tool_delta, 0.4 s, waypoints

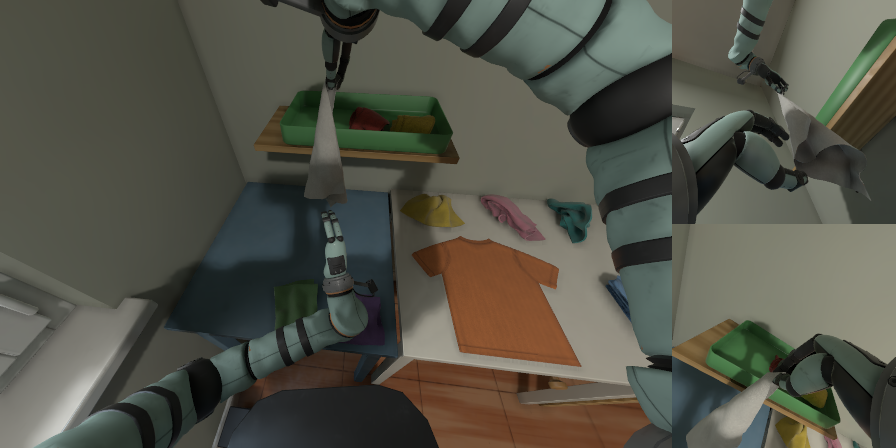R -6 126 415, -18 95 25, 24 -21 95, 0, tips 13 39 102, 17 46 105, 3 44 104. L -11 385 331, -23 3 97, 6 100 -2, 48, tips 12 -9 104, 18 -69 106, 3 -69 105. Base. Head -3 41. Camera 1354, 1 76 65, 100 -1 0

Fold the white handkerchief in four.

R502501497500500501500t501510496i500490495m500497499 L523481501521498506499t500500500i500501500m500500500 B500500500
